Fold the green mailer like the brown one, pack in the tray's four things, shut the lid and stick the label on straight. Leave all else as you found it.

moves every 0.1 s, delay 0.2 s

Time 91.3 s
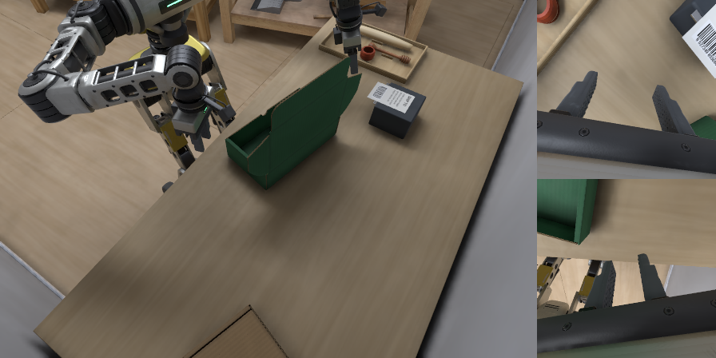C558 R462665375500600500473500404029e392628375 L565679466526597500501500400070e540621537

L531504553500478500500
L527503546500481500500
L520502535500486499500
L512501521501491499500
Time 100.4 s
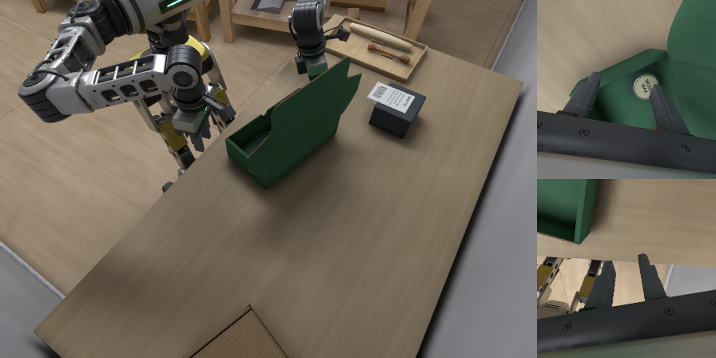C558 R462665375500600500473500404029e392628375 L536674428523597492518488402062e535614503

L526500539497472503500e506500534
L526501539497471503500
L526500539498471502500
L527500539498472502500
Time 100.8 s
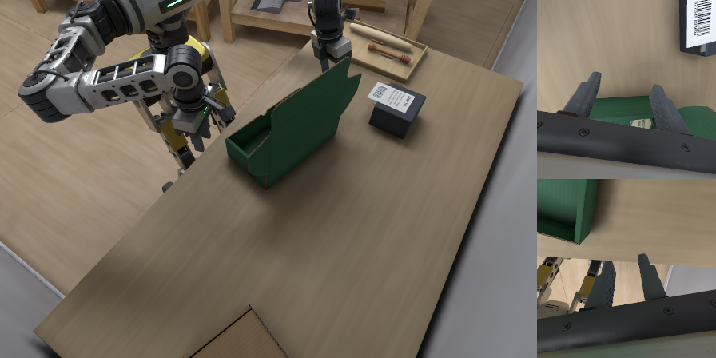C558 R462665375500600500473500404029e392628375 L546674443522598497553486416062e539615518

L526500539497472503500
L526500540497472503500
L526500539498472502500
L526500538498472502500
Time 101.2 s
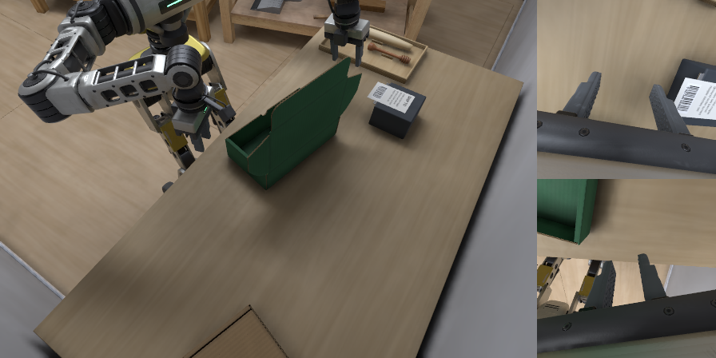C558 R462665375500600500473500404029e392628375 L558674462517598502586486451062e540617533

L526501538498472502500e496505525
L526500539498472503500
L526500539497472503500
L526500539497472502500
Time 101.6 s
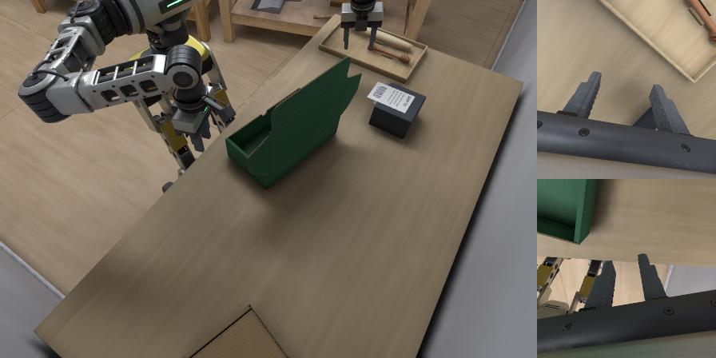C558 R462665375500600500473500404029e392628375 L569674479513599504599488490062e538621544

L527500538498472502500
L526500538498472502500
L526500538498472502500
L526500538497472502500
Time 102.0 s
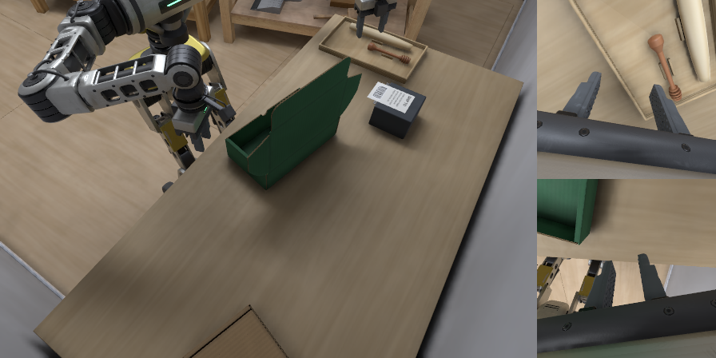C558 R462665376500600500473500404029e392627375 L580674495507600504594492532062e536624553

L526500537497472502500
L525501536498473502500
L520500529499479502500
L514500520499485501500e499496499
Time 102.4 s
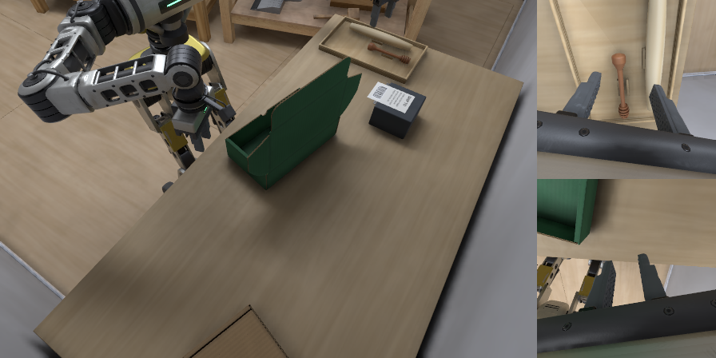C558 R462665375500600500473500404029e392627375 L591674512502600501573498568062e535627557

L507500509499492500500e500496499
L502499503
hold
hold
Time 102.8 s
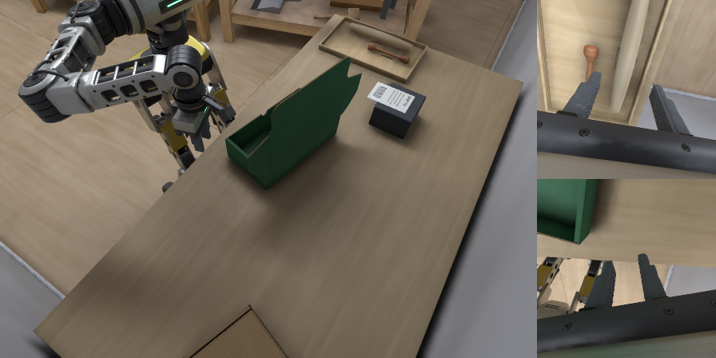C558 R462665375500600500473500404029e392628375 L598674521500600499555501584062e535626557

L500512499501500500484
L499524498
L499533498
L499535499
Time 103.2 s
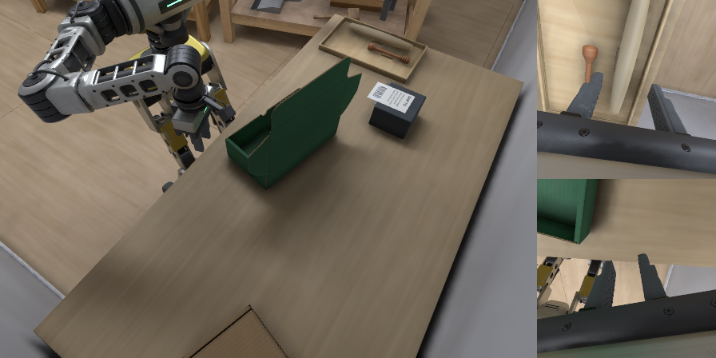C558 R462664375500600500473500404029e392628375 L597676521500600500555500584057e535626557

L499534500
L500530500
L500524500
L500517500
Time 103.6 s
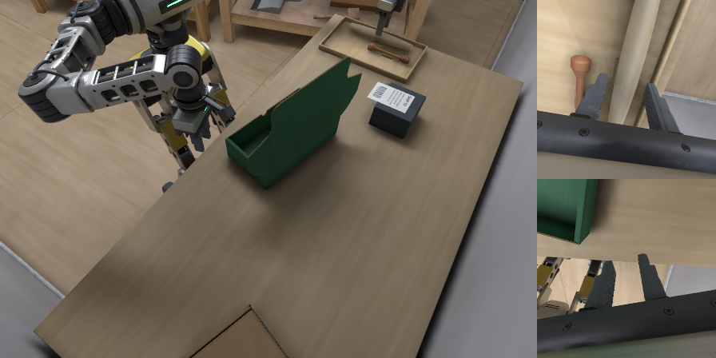C558 R462665375500600500473500404029e392628375 L597692520500600501555500584046e536630557

L500509500
hold
hold
L500500500
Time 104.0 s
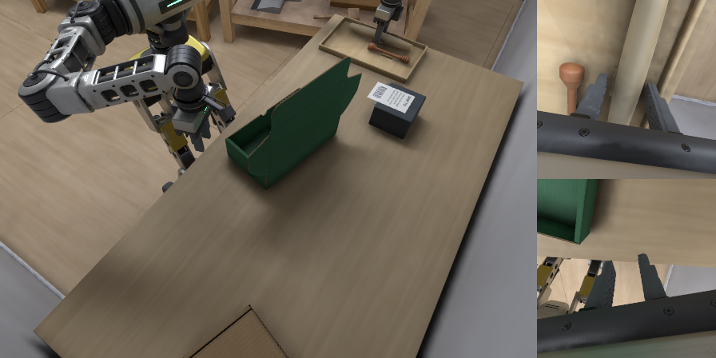C558 R462665375500600500473500404029e392628375 L597698520500600500555500584046e536632557

L500500500500500500460
L500500501500500500460
L500500501500500500462
hold
hold
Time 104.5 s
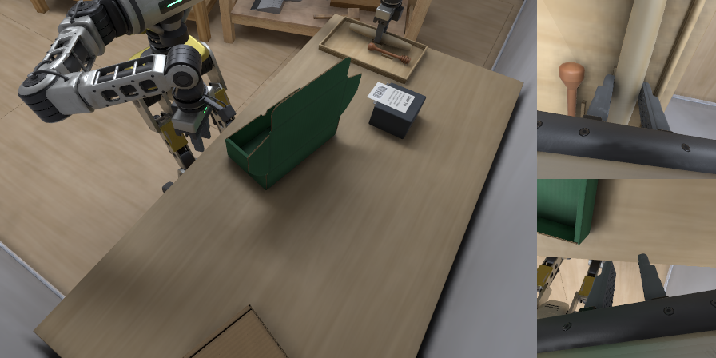C558 R462665375500600500473500404029e392628375 L597698520500600500555500584031e536632557

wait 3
L501490501
L501479501
L500465499
L498456497
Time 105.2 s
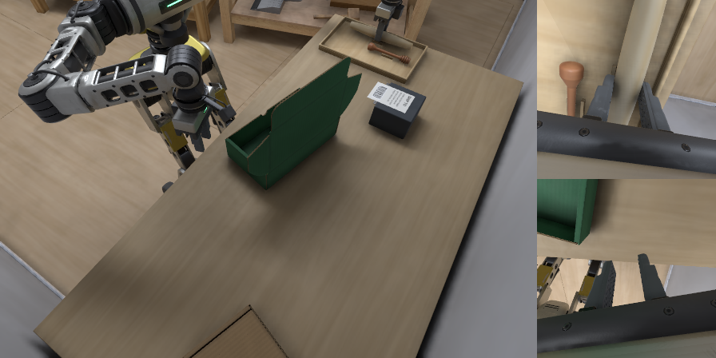C558 R462665375500600500473500404029e392628375 L597695521500600500555500584031e536632557

L493452491500504500500
L485454483500508500500e498487500
L474470470500514500500e498488500
L466487460500519500500
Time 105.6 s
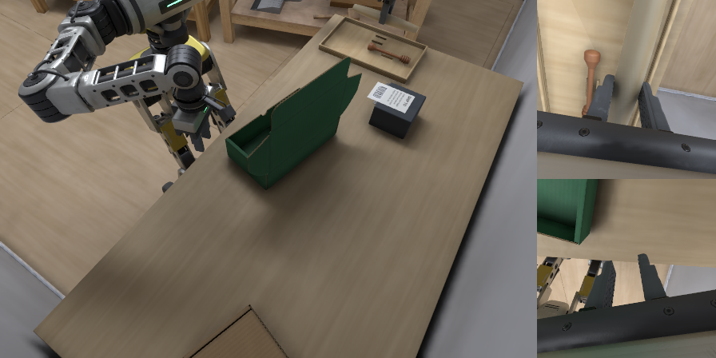C558 R462665375500600500473500404029e392628375 L595677518500600500558500582031e535628558

L462497456500521500500
L461499455500521501500
L460500454500522501500
L460500454499522501500
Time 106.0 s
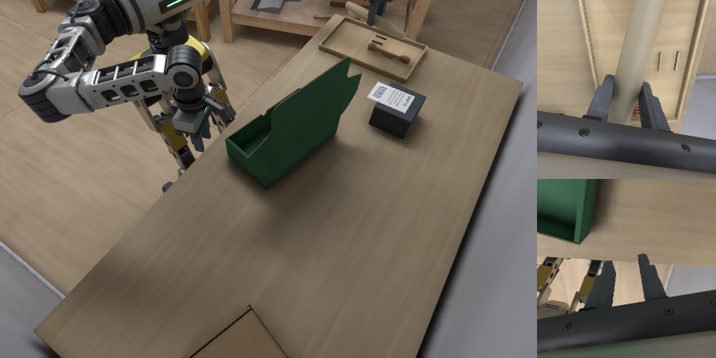C558 R462665375500600500473500404029e392628375 L581671502501600500577499563031e535625557

L461500455499521500500e505489480
L461500455500521500500
L461499455500521500500
L461499455500521501500
